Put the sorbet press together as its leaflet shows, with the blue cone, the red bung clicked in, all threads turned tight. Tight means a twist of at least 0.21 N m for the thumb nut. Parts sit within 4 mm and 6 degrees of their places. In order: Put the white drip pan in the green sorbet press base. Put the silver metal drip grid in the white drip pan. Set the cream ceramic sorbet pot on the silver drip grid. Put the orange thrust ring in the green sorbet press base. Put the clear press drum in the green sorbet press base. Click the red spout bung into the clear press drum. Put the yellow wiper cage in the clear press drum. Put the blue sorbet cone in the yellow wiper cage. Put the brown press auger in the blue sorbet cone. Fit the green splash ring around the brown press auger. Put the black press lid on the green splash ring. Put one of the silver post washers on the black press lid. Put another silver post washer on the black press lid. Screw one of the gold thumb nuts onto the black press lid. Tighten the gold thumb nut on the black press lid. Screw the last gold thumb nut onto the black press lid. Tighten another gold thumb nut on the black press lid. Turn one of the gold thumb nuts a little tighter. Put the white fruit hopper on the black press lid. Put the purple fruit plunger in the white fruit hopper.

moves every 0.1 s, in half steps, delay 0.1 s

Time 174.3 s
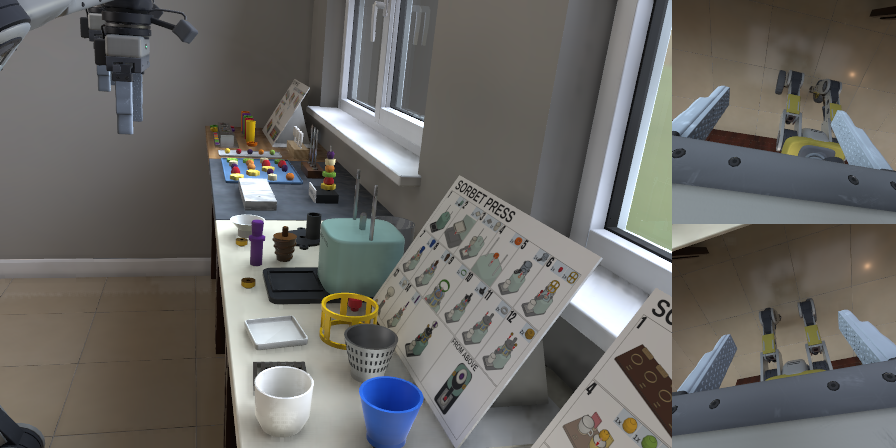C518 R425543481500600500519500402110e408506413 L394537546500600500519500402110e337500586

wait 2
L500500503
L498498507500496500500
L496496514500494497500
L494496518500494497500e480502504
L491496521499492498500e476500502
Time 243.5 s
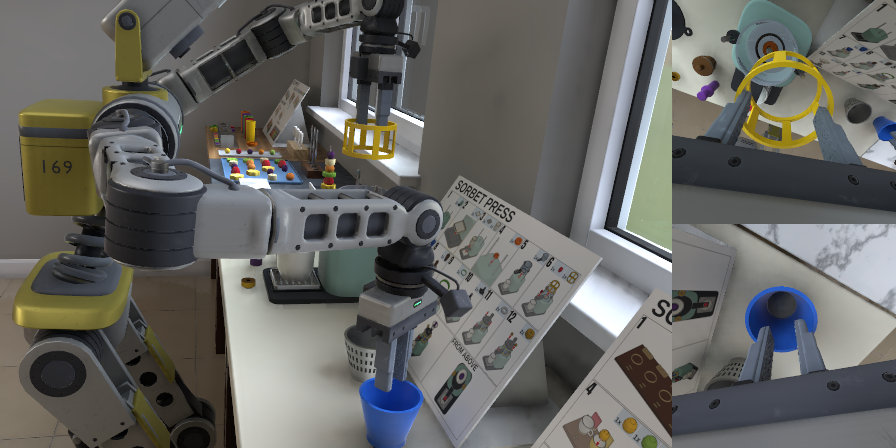C518 R525607420500600500439500421024e462547385 L519545535500600499541499409068e468506582

L505582535e503532541
L502572512
L500546503
L500522500
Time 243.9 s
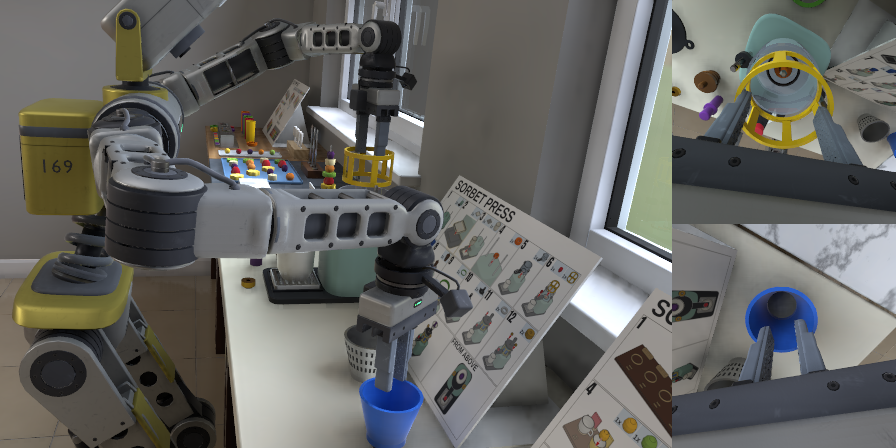C518 R525607420500600500439500421024e462547385 L520561542500600500541500409068e468513592

hold
hold
hold
L500508500
L498516501501498502500
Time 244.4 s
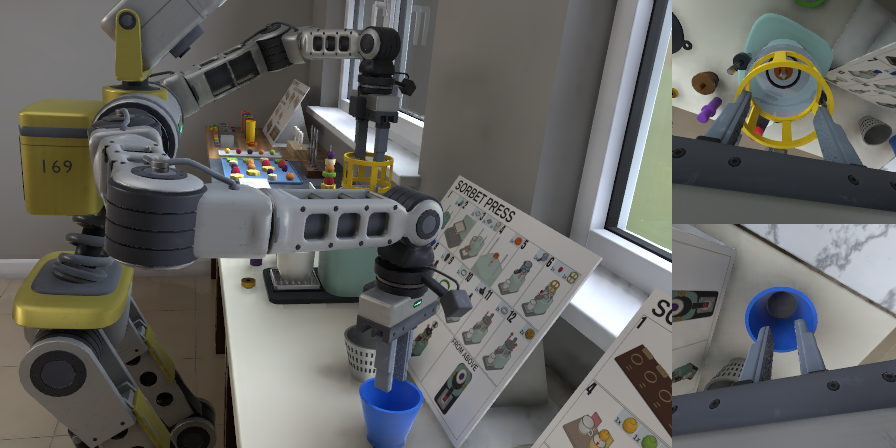C518 R525607420500600500439500421024e462547385 L520562542500600500541499409068e468514593

L498520501
L500520500
L500512500
hold
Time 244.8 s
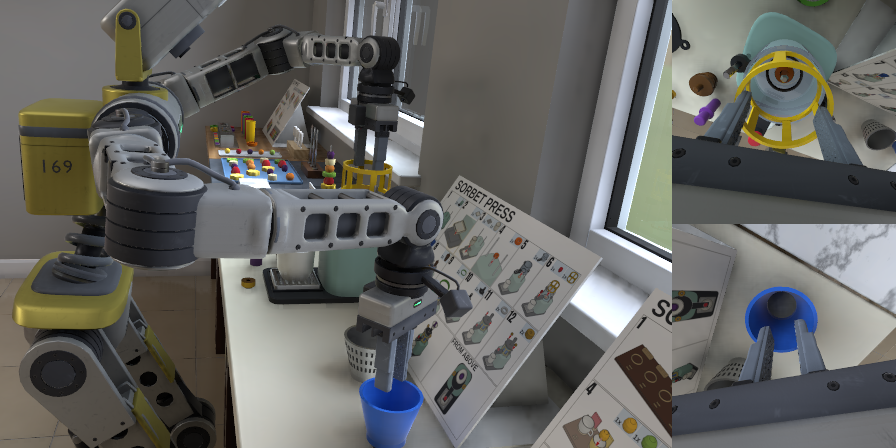C518 R525607420500600500439500421024e462547385 L519567542500600500542500409068e469515593

hold
L499514498
L500530500
L500542500
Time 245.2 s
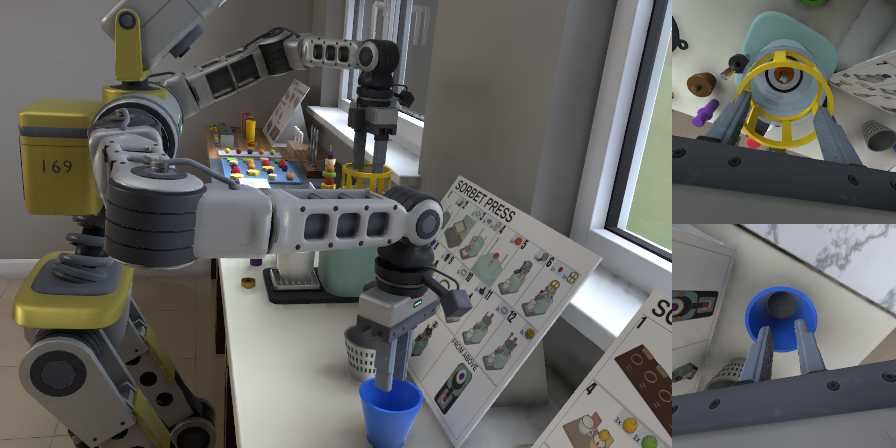C518 R525607420500600500439500421024e462547385 L519569542500600500542500409068e469516594

L500546500e504514505
L500548500e505516503
L500544500e505516503
L500536500
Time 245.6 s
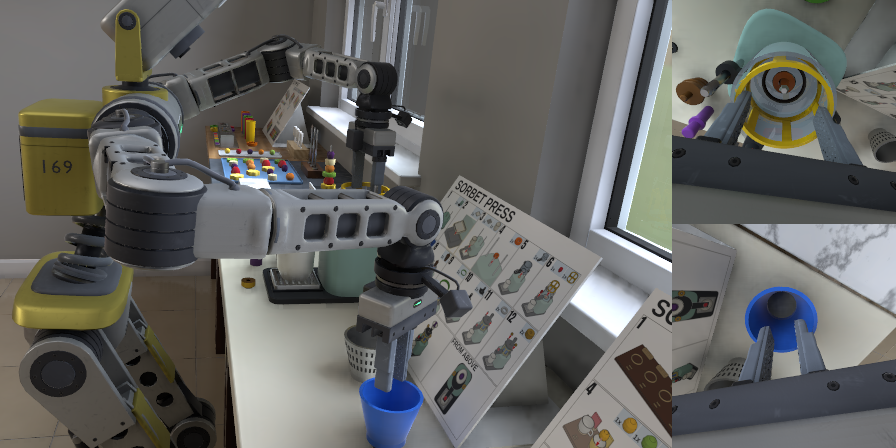C518 R525607420500600500439500421024e462547385 L519579542499600500542500409068e470520595

L500522500
L500510500
L500504500
hold
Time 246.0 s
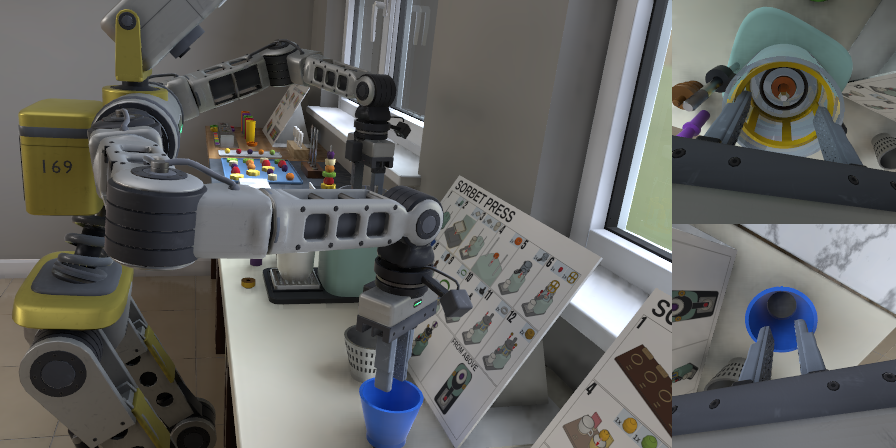C518 R525607420500600500439500421024e462547385 L519583542500600500542500409068e471522595

hold
L500502500500500500490
L500502500500500500490
L500502500501500502490
L500500500501500502494
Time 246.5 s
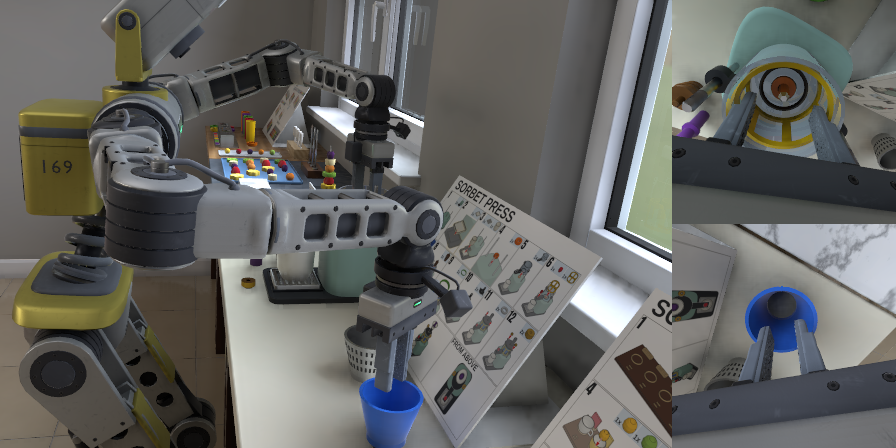C518 R525607420500600500439500421024e462547385 L519584542500600500542500409056e471522595

L500498500500500500500
hold
hold
L500500500
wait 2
R503514500
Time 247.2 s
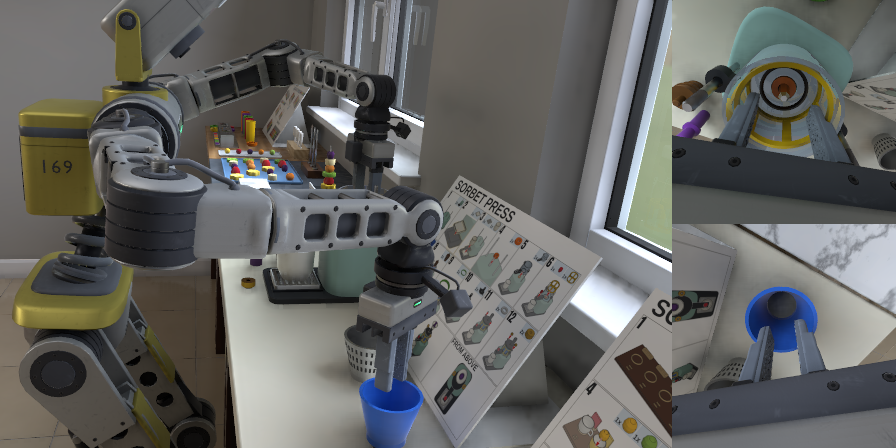C518 R525607420500600500439500421024e462547385 L519584542500600500542500409052e471522595

R506526500501500502500
R504532502
R501530502
R500518500
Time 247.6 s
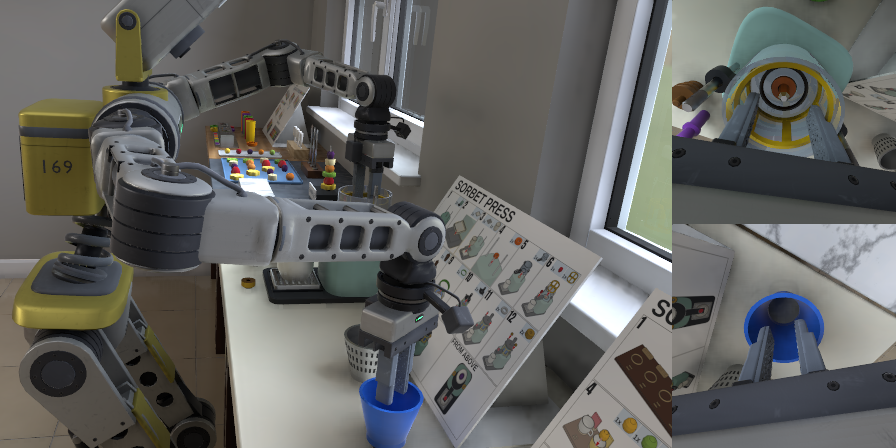C518 R525613420499600500439500421024e463547385 L519584542500600500542500409052e471522595

R500506500500500500526
hold
hold
hold
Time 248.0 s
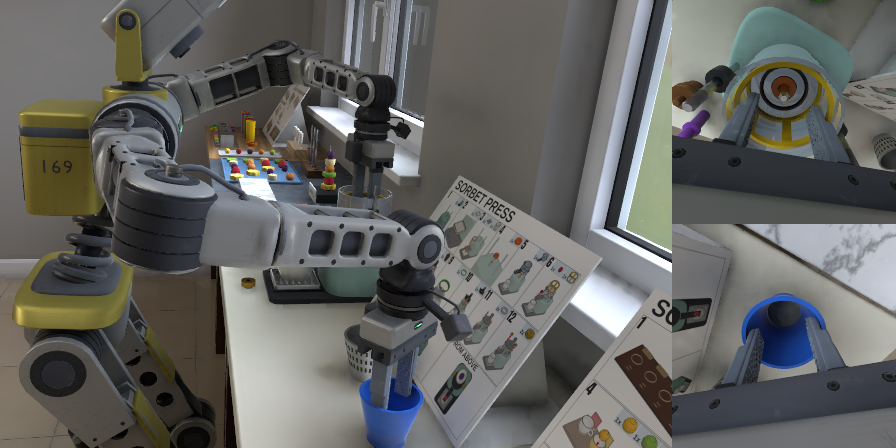C518 R525615420499600500439500421046e464548386 L519584542500600500542500409052e471522595

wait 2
R500484500 L500486500
R500466506 L498468501
R498446528 L489448509
R497434552e519482510 L474436522500500500488
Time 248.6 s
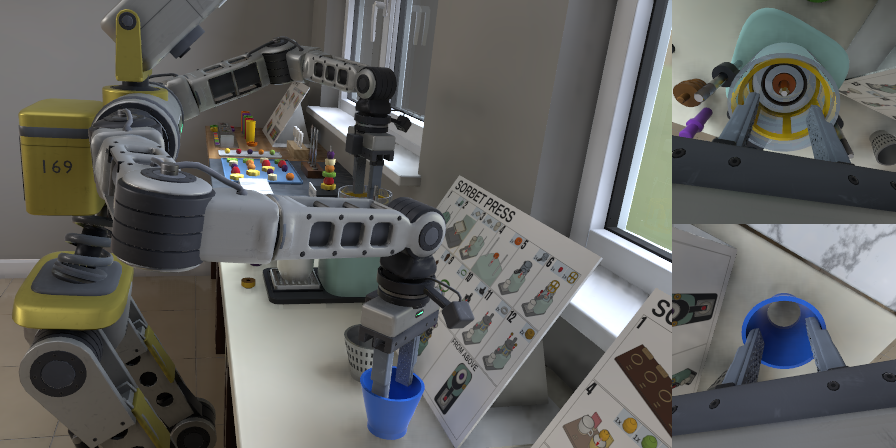C518 R525609421499600500439500421046e463547385 L519579542500600500542500409052e471521595

R497428568e530478517 L453442537500502500500
R496430574e535476520 L435462550
R496430576500500500500 L425486557498502501500
R496428576 L424502559498502501500
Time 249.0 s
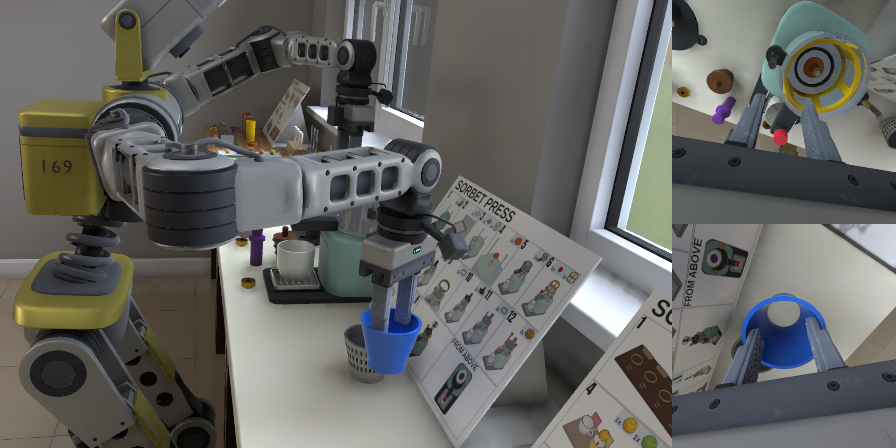C518 R525594436500600500439500421046e469543389 L508568552500600500541500409040e462516604

R495428575 L428528555500502500500e439512561
R495428575 L433550548
R496430574 L441564545501502502500
R496430576 L447572542500502503500
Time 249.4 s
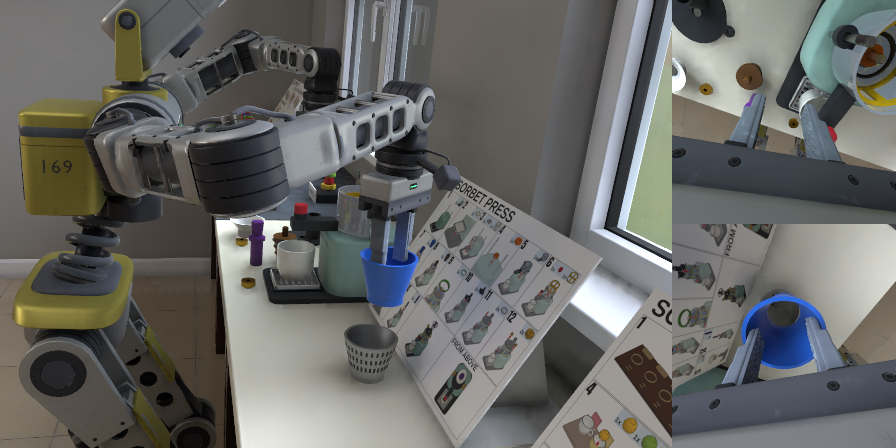C518 R524578453500600500439500421046e479536396 L492576563501600500539500408040e448519619

R497430578 L450576537
R496432579e536452559 L453578534500502500500
R496440582500500500500 L462580529
R495446588 L473578520
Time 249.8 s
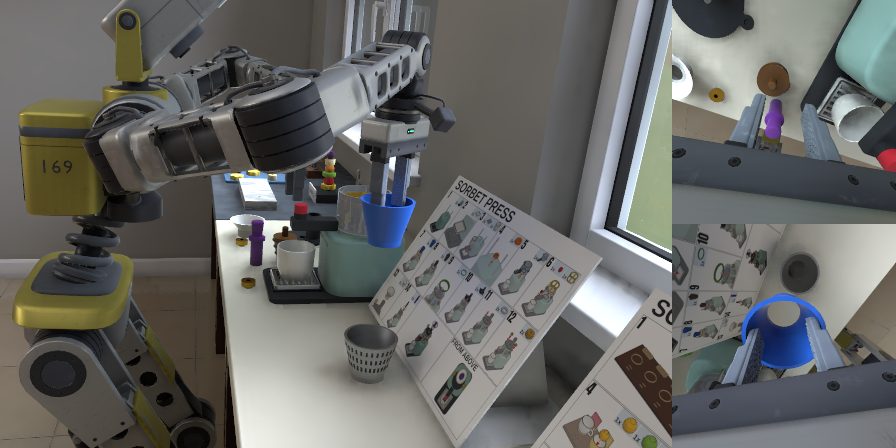C518 R523562471500600500439500421046e488527408 L482593572500600500538500408040e439528628

R496456592 L486560509e494520508
R496464595 L497538503e503508500
R493472597 L500518500
R493480600
